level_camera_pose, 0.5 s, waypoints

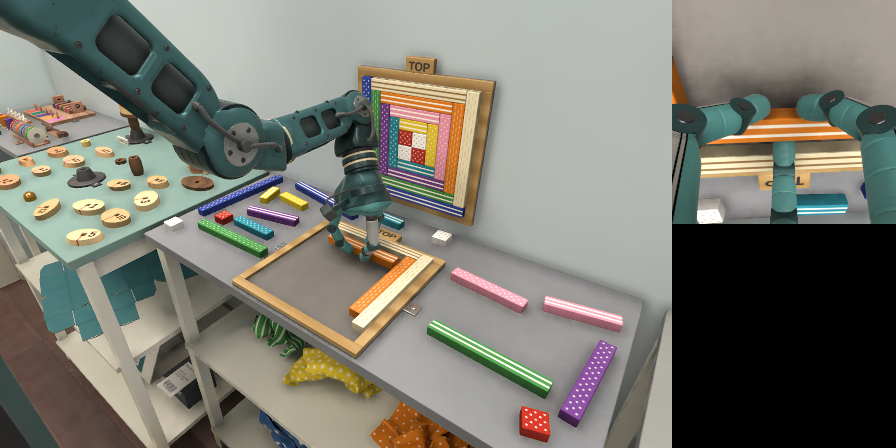R 31 442 644, -4 100 3, -35 -5 94, 27, tips 0 -21 151, 17 10 151, -21 12 152. Base. Camera 472, -2 52 86, 100 3 0
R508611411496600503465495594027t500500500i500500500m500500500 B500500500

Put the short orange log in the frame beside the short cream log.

R508613411496600504465495594042t500492501i509504501m495503500 B501500499
